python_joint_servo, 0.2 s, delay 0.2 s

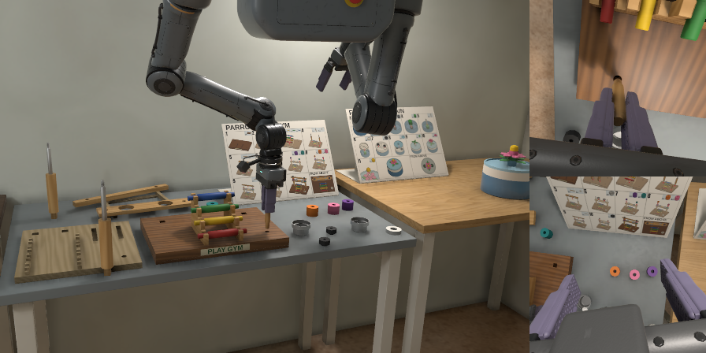R joints -6 -8 6 139 22 -107 -48, 408 -257 435, 47 17 -87, 34 -94 0, 94. L joints 42 12 -104 89 -63 -47 74, 220 11 109, 0 0 -100, 100 5 0, 15. Torso joints 739. Base. Camera -1145 481 615, 91 -30 -28, -31 -95 3
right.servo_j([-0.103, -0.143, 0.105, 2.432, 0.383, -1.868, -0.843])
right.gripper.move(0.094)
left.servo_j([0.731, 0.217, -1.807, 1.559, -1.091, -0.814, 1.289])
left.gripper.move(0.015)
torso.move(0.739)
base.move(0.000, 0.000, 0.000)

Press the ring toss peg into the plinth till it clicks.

left.servo_j([0.711, 0.204, -1.836, 1.484, -0.998, -0.797, 1.207])
left.gripper.move(0.000)
